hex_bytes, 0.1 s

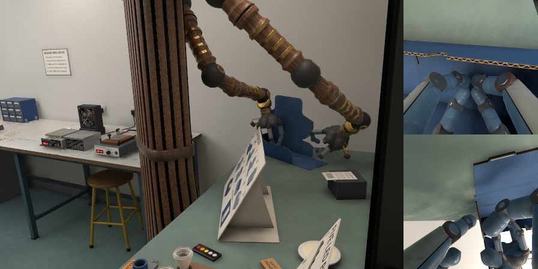R 556 579 1668, -44 66 61, -74 -65 17, 15, tips 0 0 179, 34 0 132, 0 35 132, -34 0 133. L 357 595 1802, 16 96 -24, -96 21 18, 10, tips 0 15 179, 15 0 178, 0 -15 179, -14 0 179. Base. Camera 629, -1 27 96, 100 5 0

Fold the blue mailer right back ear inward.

7E97FA80A800800800EBA80080080080080080080080080080080080080080080081080F7FFF3F800800800800800800800800800800800800800800800
